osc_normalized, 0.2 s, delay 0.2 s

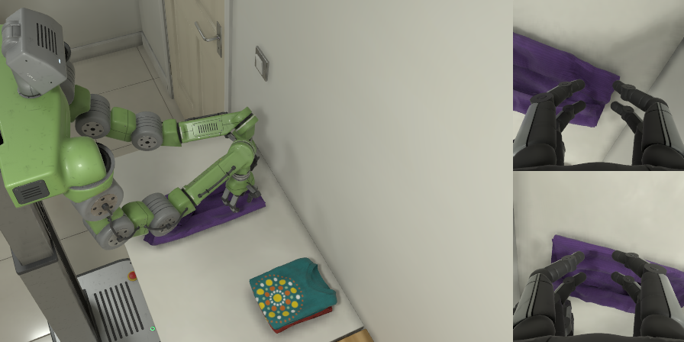R 531 -80 90, 0 0 -100, -95 -32 0, 40, tips 19 -28 147, 18 28 147, -18 28 146, -18 -28 147. L 598 49 77, 0 0 -100, 95 30 0, 40, tips 18 28 147, 18 -28 147, -18 -28 147, -18 28 146. Base. Camera 62 -1042 1658, 29 53 -79, 90 -43 5

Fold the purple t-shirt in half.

[0.111, 0.031, -0.035, -0.002, -0.001, -0.137, 0.37, 0.000, 0.000, 0.000, 0.000, 0.000, 0.000, 0.000, 0.000, 0.000, 0.000, 0.000, 0.000, -0.002, 0.000, -0.025, 0.000, 0.007, -0.123, 0.37, 0.000, 0.000, 0.000, 0.000, 0.000, 0.000, 0.000, 0.000, 0.000, 0.000, 0.000, 0.000, 0.000, 0.000, 0.000]
